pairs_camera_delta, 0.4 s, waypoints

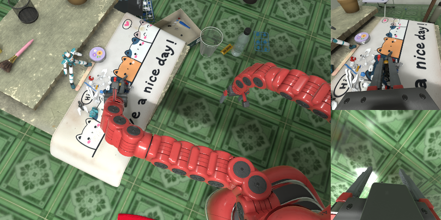R 313 -48 1312, -4 33 94, 99 -10 8, 80. L -182 -102 1092, -2 -56 83, 100 2 4, 13. Camera 1361, 4 -33 -94

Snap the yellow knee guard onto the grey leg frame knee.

R: position x=+0 y=+0 z=+0 | L: position x=+0 y=-10 z=+9 rotation rx=-3.9 ry=+0.0 rz=-0.1 grip=-6
